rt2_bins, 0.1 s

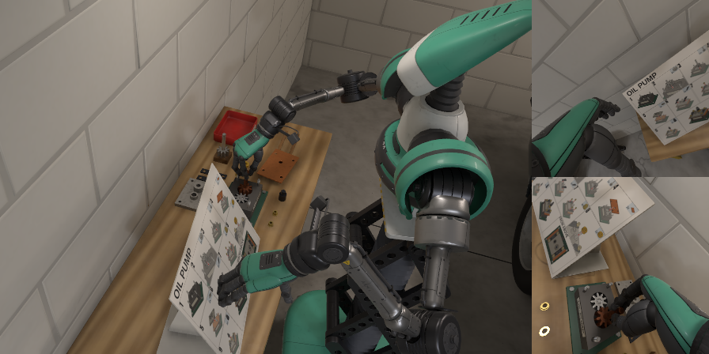R 443 -110 120, 0 0 -100, 83 56 0, 3, tips 15 35 124, 24 51 126, 7 55 126, -10 40 61, -21 40 55. L 373 465 342, 0 0 -100, -100 0 0, 96, tips 15 12 123, 21 -106 124, 4 -106 125, -13 -107 122, -28 -104 102. Base. Camera 390 1023 1132, 0 -74 -67, -99 -9 11

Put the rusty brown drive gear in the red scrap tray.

0 128 128 134 128 128 128 255 128 128 128 128 128 128 128 128 128 128 128 128 128 128 127 128 128 128 128 128 128 0 128 128 128 128 128 128 128 128 128 128 128 128 128 128 128 128 128 128
